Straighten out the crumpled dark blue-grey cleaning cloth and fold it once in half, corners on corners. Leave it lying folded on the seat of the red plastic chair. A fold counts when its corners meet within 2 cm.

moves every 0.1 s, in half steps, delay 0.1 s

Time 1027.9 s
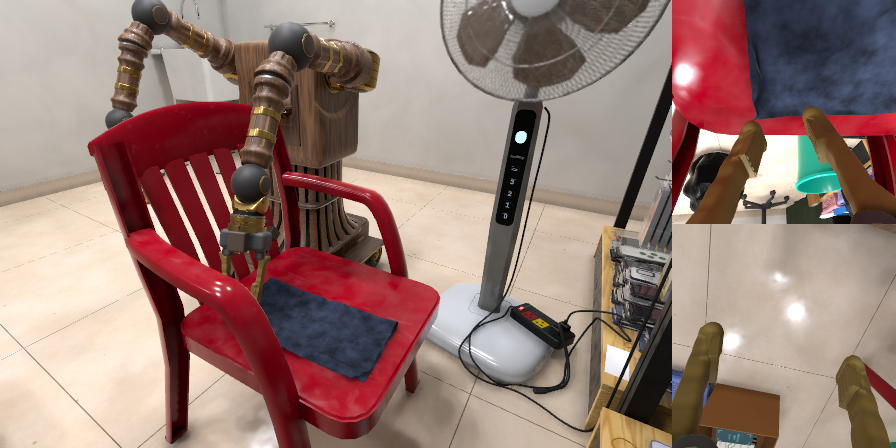C525 R355598504500600500583500444100e377476539 L456604394491592463598502480044e479494463

L576406543518520488500
L580408547515518489507
L585414551514516491500
L590416555512514492507
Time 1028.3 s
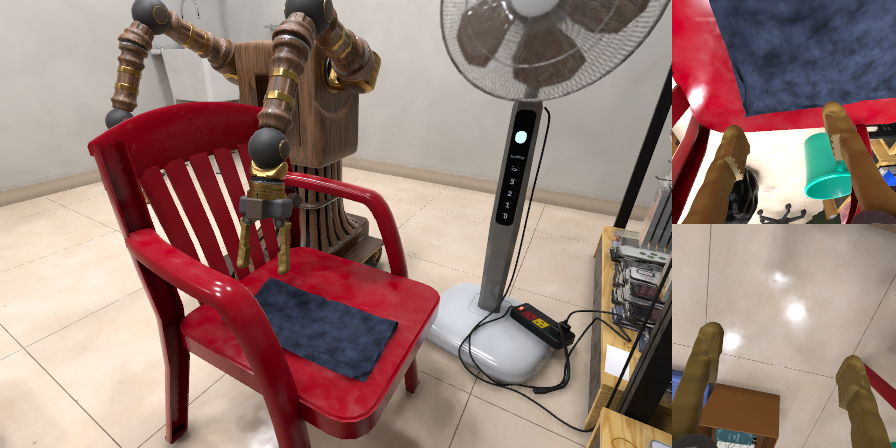C525 R355598504500600500583500444100e377476539 L467590400493596472595498470070e489478464

L594420556511512494500
L595422559511512494506
L595424559511512494500
L595424559511512494507
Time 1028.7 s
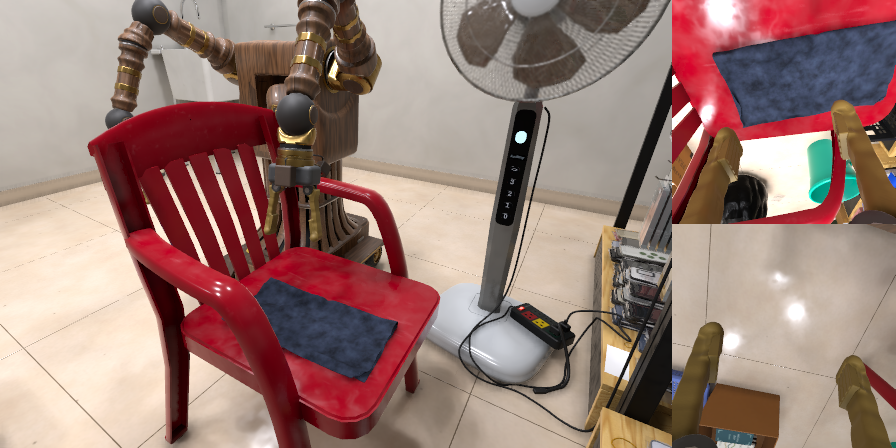C525 R355598504500600500583500444100e377476539 L480577408494597478593497463083e501464469

L595424559511512494500
L591428557510512495500
L567448543
L541468527505506498500
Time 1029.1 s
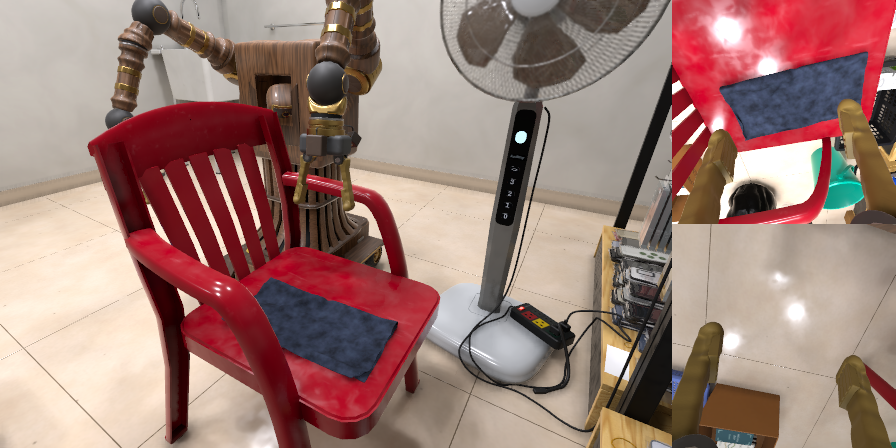C525 R355598504500600500583500444100e377476539 L495566417496598483590496456090e513453476

L519486512503502497500
hold
hold
hold
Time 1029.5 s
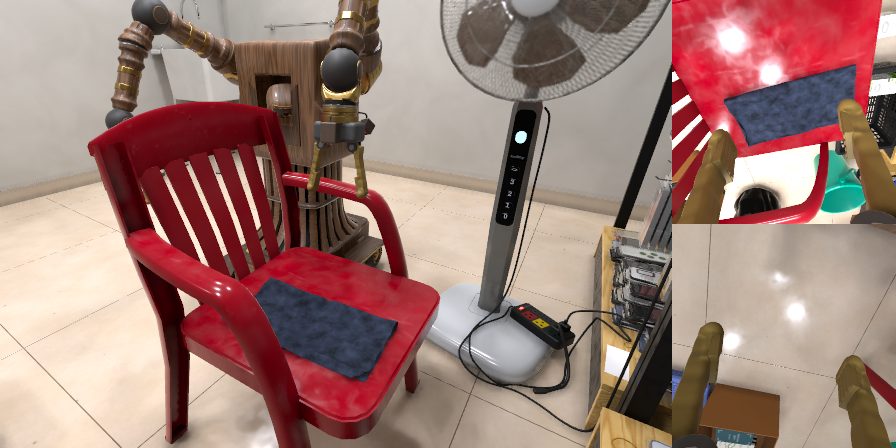C525 R355598504500600500583500444100e377476539 L500562420496599486589497454090e517450479

hold
hold
hold
hold
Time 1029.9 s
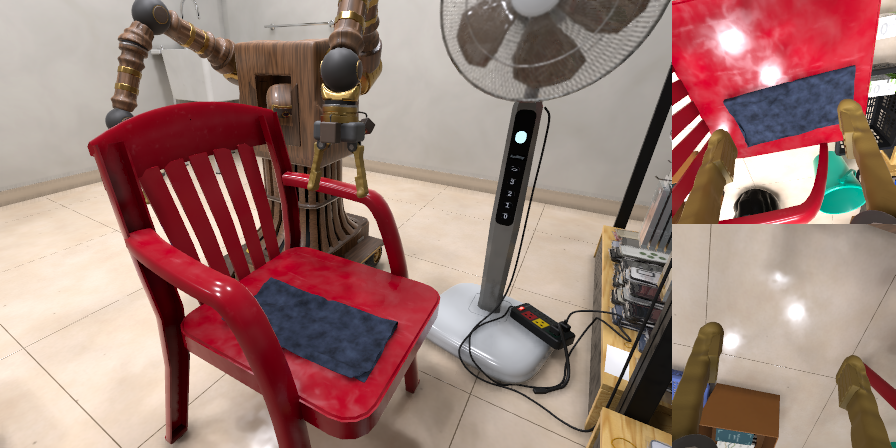C525 R355598504500600500583500444100e377476539 L500562420497599486589496454090e517450479

hold
hold
hold
hold
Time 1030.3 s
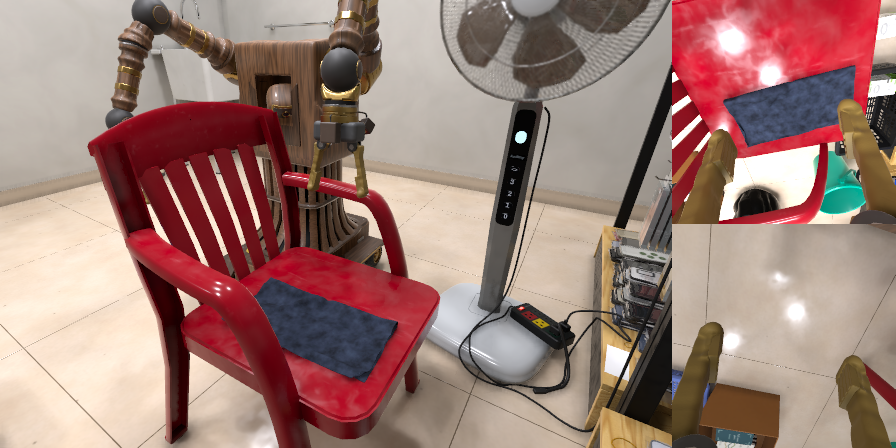C525 R355598504500600500583500444100e377476539 L500562420497599486589496454090e517450479

done
